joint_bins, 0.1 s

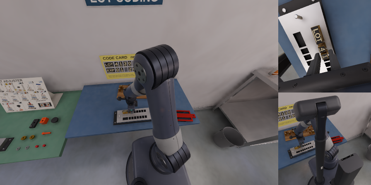R joints -27 34 109 1 36 -64, 381 165 54, 0 2 -100, 100 -1 0, 24. Torso joints 542. Base. Head -6 50. Camera 17 146 713, 63 -7 -77, -11 -99 0

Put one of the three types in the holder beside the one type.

130 125 124 128 134 134 56 128 128 128 128 128 128
